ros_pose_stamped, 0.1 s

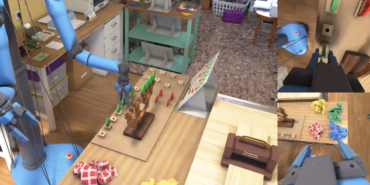R 389 -428 344, 61 16 -78, 26 -97 0, 94. L 496 247 78, 0 0 -100, 100 0 0, 32. Base. Camera 1136 -1088 1204, -30 75 -59, 92 39 3
right_pose: {position: {x: 0.3890, y: -0.4276, z: 0.3444}, orientation: {x: -0.935, y: -0.123, z: -0.330, w: 0.043}}
right_gripper: {position: 0.0940}
left_pose: {position: {x: 0.4960, y: 0.2466, z: 0.0778}, orientation: {x: 0.707, y: 0.708, z: -0.001, w: 0.000}}
left_gripper: {position: 0.0321}
base: {forward: 0.0000, left: 0.0000, turn_left: 0.000}

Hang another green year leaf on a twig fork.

right_pose: {position: {x: 0.3892, y: -0.4276, z: 0.3444}, orientation: {x: -0.935, y: -0.123, z: -0.330, w: 0.043}}
left_pose: {position: {x: 0.4961, y: 0.2466, z: 0.0685}, orientation: {x: 0.707, y: 0.708, z: 0.000, w: 0.001}}
